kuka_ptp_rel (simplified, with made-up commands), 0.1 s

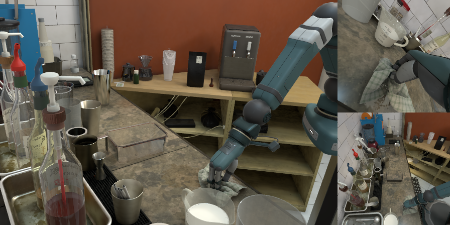R joints -46 37 103 -1 1, 457 450 918, 6 5 -100, 70 71 7, 0, tips 21 41 124, 22 56 127, 7 48 124. Torso joints 622. Camera 501 1145 1445, 14 -90 -41, -98 -18 5

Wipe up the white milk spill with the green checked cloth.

PTP_REL {A1 -0.34, A2 -1.56, A3 2.92, A4 -1.37, A5 0.07}
